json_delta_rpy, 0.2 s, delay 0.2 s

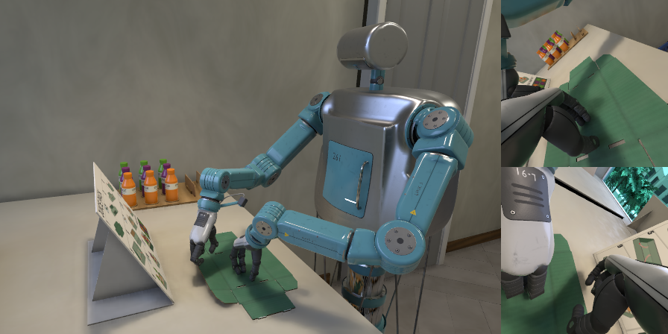R 543 -42 890, -10 -9 -99, 76 64 -14, 24, tips 16 17 107, 18 69 105, 6 43 74. L 447 25 868, 0 2 -100, -26 97 1, 30, tips 15 -24 124, 21 -68 125, 4 -70 125. Base. Camera 787 809 1408, -39 -88 -27, -92 40 2

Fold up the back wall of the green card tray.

{"right": {"position": {"x": -5.1, "y": 0.0, "z": -12.2}, "grip": 0.29}, "left": {"grip": 0.45, "index": {"index_x": 0.8, "index_y": -1.1, "index_z": 0.2}}}
